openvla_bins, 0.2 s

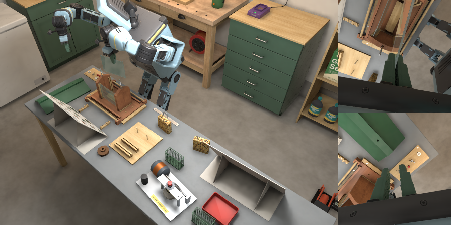R -705 -444 2027, 3 70 72, -26 -69 68, 19. L -347 -323 1825, 3 70 71, 48 -64 60, 2. Base. Camera 1440, -3 -70 -72

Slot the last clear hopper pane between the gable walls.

128 128 128 128 128 128 43 127 130 152 130 147 147 1 128 128 128
